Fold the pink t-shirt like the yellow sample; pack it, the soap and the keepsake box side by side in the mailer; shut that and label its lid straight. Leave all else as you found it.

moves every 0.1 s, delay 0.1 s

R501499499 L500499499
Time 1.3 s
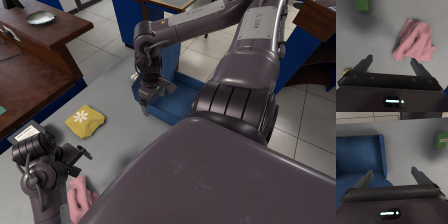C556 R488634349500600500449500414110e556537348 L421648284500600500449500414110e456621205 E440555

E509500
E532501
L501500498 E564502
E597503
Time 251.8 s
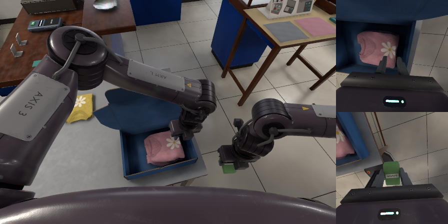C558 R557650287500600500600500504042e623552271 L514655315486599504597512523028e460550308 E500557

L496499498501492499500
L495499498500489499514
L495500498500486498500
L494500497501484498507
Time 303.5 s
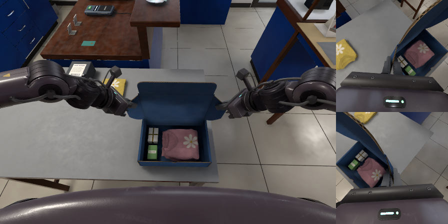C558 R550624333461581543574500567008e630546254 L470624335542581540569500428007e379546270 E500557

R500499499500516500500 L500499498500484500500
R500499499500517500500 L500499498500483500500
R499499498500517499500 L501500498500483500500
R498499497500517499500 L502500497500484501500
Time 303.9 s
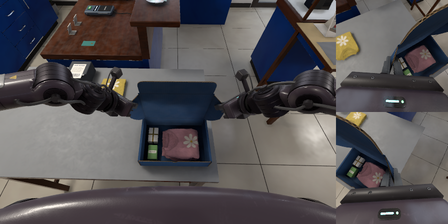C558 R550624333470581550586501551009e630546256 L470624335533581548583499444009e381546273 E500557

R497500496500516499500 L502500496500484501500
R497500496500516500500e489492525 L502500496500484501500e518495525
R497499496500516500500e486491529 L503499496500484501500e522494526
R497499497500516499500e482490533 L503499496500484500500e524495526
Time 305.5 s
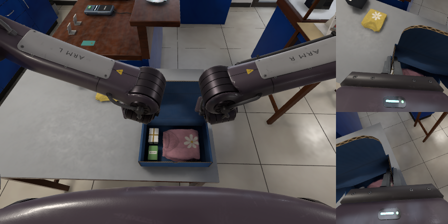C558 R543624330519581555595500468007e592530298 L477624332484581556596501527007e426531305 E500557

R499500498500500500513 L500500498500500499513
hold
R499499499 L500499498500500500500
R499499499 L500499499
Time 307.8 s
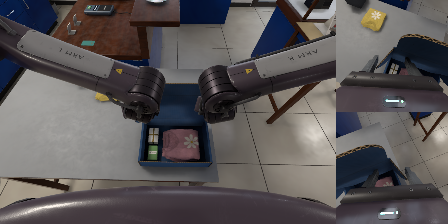C558 R543624331519582555595500467076e592530298 L477624332484581556597501526076e426532305 E500557

R502499498500488500500 L497500499500511500500e485487492
R503499498500485500500 L497499498500515500500
R504499498500483500500 L497499498500517499500
R504500498500483500500 L496499499500517499500
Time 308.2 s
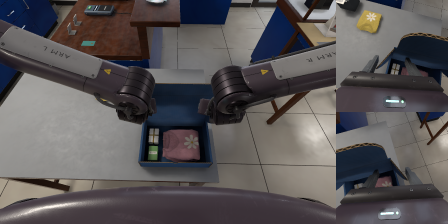C558 R544624331511582557598500482076e599529293 L476624332492581557599501512076e420528302 E500557

R503500499500485500500e535514472 L496499499500515500500
R501499499500491500500 L498500499500509500500e479507490
hold
hold
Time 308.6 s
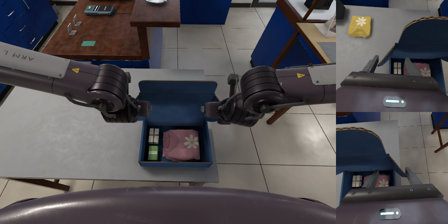C558 R545624331499582558600500502076e613533283 L475624333505582558600500491075e407530296 E500557

hold
hold
R500499498501500500511 L499499498501500500511
hold
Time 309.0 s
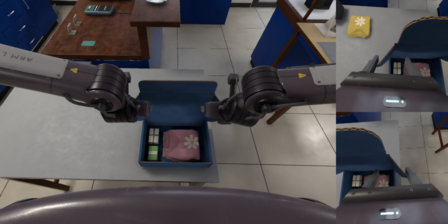C558 R545624331499582558600500502076e613533282 L475624333505582558600500491075e406530296 E500557

hold
L500499499
hold
hold
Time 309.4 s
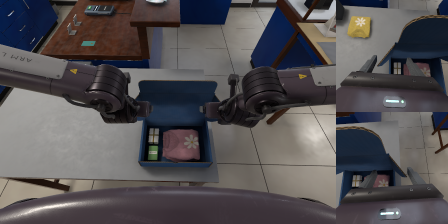C558 R545624331499581558600500503087e613533282 L475624333505581558600500491086e406530296 E500557

R499499499500500500511 L500499499500500500511
hold
hold
hold
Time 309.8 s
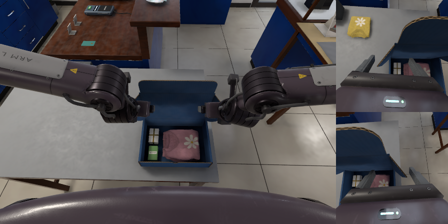C558 R545624331499581558600500503098e613533282 L475624333505581558600500491097e406530296 E500557

R500501494500497500497 L500501492500501500497
R500501490500494500500e513509487 L500501486
R501500489500495500500e514512486 L500500486500502500500
R500499492500497500500e509510491 L501499490500503500500
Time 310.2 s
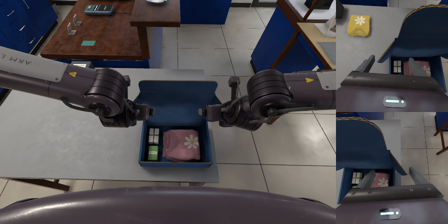C558 R545624328495581558600500508098e616535279 L475624329506581558599500490097e407530296 E500557

R499500494500497500500 L501500493500503500497
R497500495500497500497 L501500494500502500500
R494499495500498500500 L504500495500502500497
R490499495500498500497 L509500496500503500500
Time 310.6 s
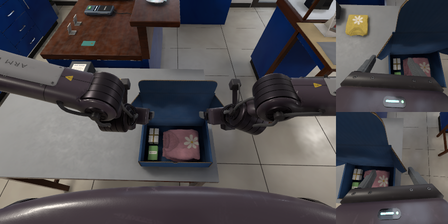C558 R545625326493582558599500512092e619538276 L475625327508581558599500486092e405531295 E500557

R488499496500497500500 L511499496500503500497
R487500496500497500497 L513499496500502500500
R487500497500498500500 L513499497500502500497
R487499499500498500497 L513500499500503500500
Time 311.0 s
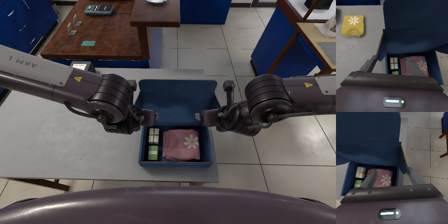C558 R540625324491582557599500516086e616537280 L481625325510581557598500482083e409531298 E500557

R487498502500497500500 L512500501500503500497
R488499503500497500497 L510500502500503499500
R492499502 L506500501500502499497
R496499500500499500497
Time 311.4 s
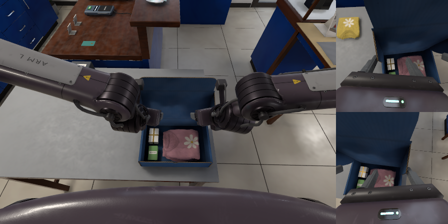C558 R535625326489582557598500519081e612536285 L485625326512581557598500478078e413531300 E500557

L501499499500500500497
R499499498501500501497
L501499498500500500497
R499499498500500500497
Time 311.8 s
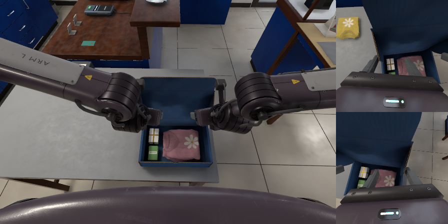C558 R535625326488581557598500519075e611536285 L486625326512582557598501478073e414531300 E500557

L500499499500500499497
R499499499500499500497 L500499499
L500499499500501500497
R499499499500500500497
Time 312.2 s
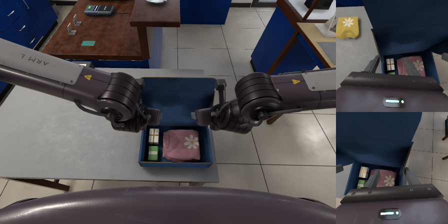C558 R535625326488582557598500520070e612537285 L486625326512582557598500479068e413531300 E500557

L501499499500500500497
R499499499500500500497
L500499498501500500497
R499499499500500500497
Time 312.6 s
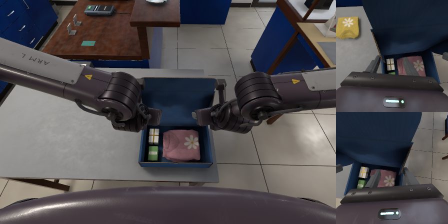C558 R535625326489582557598500519065e611536285 L486625326512582556598500478062e413531300 E500557

L500499498500500499497
R498499499501499500497
L500499499500501500497
R499499498500500500497
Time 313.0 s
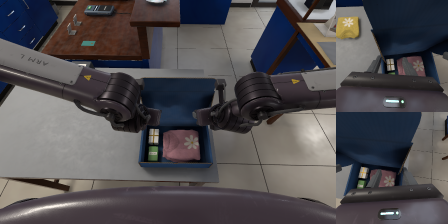C558 R535625326489581557598500520060e611536285 L486625326512581557598500479057e413531300 E500557

L501499499500500500497
R499499499500500500497
L500499498500500500497
R499499498500499500497
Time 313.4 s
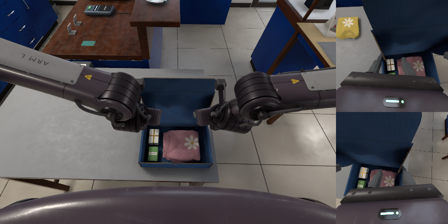C558 R535625326489582557598500519055e611536285 L486625326512582557598500478052e413531300 E500557

L500499499500501500497
R498499498500500500497
R498499499 L500499499501500500497
R499499499500500500497
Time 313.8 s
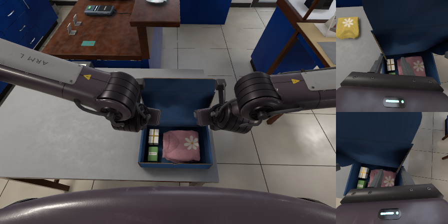C558 R535625326489582557598500519050e611536285 L485625326512582556598501478047e413531300 E500557

L501499498500500499497
R499499498501499500497
L500500498500500500497
R499500499500500501497
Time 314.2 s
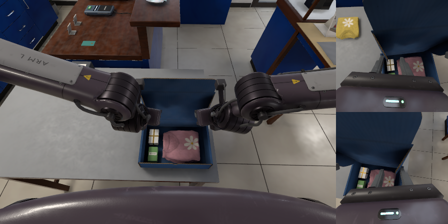C558 R535625325489581557598500520045e611536285 L486625326512581557598500478042e413531300 E500557

L500499499500501500497
R499500499500500500497 Le500498499
L500499499500500500497
R498499499500500500497
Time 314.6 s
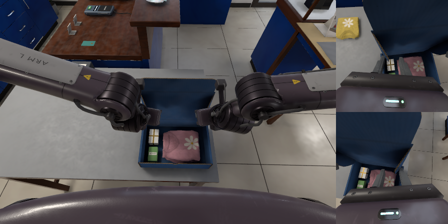C558 R535625326489581557598500520039e612537285 L486625326512582557598500478037e413531300 E500557

L501500499500500500497
R499499499500500500497
L500500498500500499497
R499499499500499500496
